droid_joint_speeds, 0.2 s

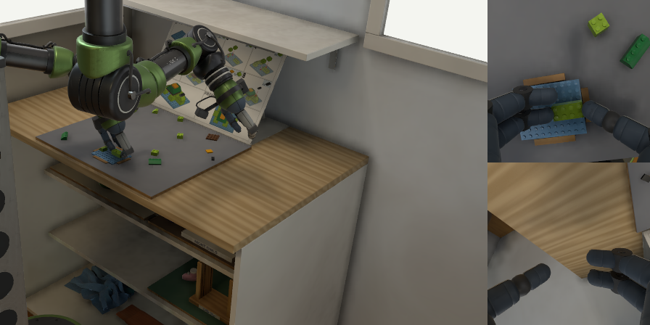R joints -15 -8 102 -48 -99 -45, 472 -248 140, 45 -21 -87, 42 91 0, 35, tips 0 -27 129, 12 26 130, -12 26 130. L joints -29 -19 96 35 -58 83, 340 44 23, 31 2 -95, -25 -96 -10, 25, tips 0 22 129, 12 -19 130, -12 -22 131. Torso joints 741. Base. Camera -642 -1063 779, 71 53 -46, 62 -78 8

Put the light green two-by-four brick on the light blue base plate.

[0.00, 0.00, 0.00, 0.00, 0.00, 0.00, 0.72, 0.000, 0.000, 0.000, 0.000, 0.000, 0.000, 0.000, 0.000, 0.000, 0.00, 0.01, -0.05, 0.03, 0.01, -0.06, 0.82, 0.000, 0.000, 0.000, 0.000, 0.000, 0.000, 0.000, 0.000, 0.000, 0.000, 0.000, 0.000, 0.00]
